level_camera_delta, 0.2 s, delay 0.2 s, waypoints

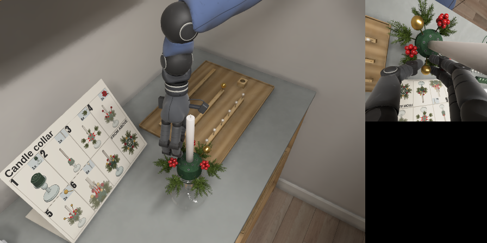R -20 690 546, -2 97 -26, -33 -25 -91, 12, tips 0 -18 177, 15 16 178, -15 17 178. Base. Camera 898, 0 73 68, 100 0 0

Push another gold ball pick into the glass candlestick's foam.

R500498502500500500512t500494500i500507500m500506500 B500500500
